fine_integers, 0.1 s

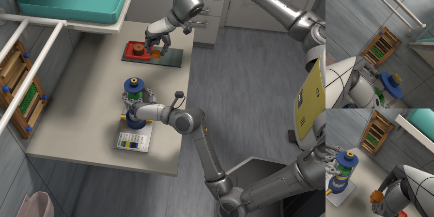R 685 -109 267, 0 0 -100, 98 17 0, 15, tips 15 29 134, 16 72 135, 7 48 68, -11 46 60. L 724 57 207, 56 -80 -20, -82 -57 1, 45, tips 12 -9 134, 17 -91 136, 7 -49 67, -11 -47 60. Camera 500 747 1033, 11 -61 -79, -98 -21 3
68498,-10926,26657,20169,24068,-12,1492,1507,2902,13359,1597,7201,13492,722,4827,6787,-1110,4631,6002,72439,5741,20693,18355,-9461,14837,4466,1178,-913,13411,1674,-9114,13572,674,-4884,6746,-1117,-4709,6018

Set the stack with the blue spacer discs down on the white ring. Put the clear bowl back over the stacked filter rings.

68491,-10914,26675,20168,24064,-14,34,1207,4702,12859,1892,5328,12907,721,4807,6784,-1106,4545,6061,72459,5712,20524,18349,-9458,14842,2908,1078,-3015,13211,1756,-7160,13380,676,-4803,6807,-1116,-4716,6020
